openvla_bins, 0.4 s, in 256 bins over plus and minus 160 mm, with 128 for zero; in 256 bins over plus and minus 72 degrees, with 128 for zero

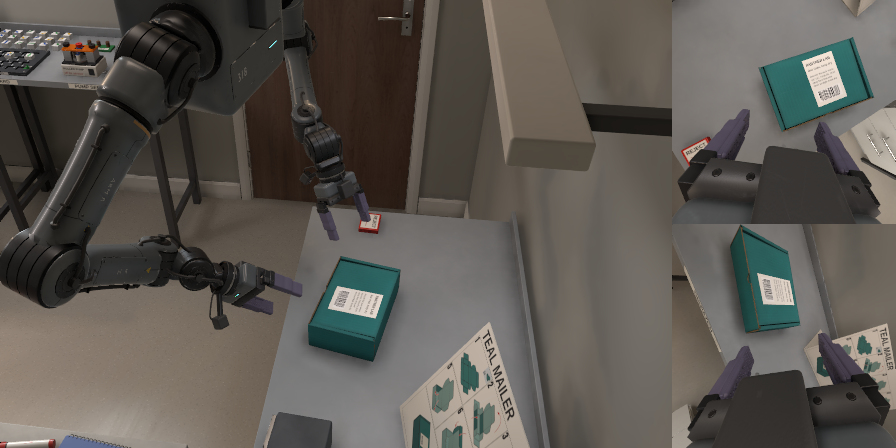R -114 157 1341, 77 34 54, 64 -44 -64, 94. L 32 4 1533, 31 90 30, -74 43 -52, 94. Base. Camera 1169, 0 -77 -64

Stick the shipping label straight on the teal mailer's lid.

done
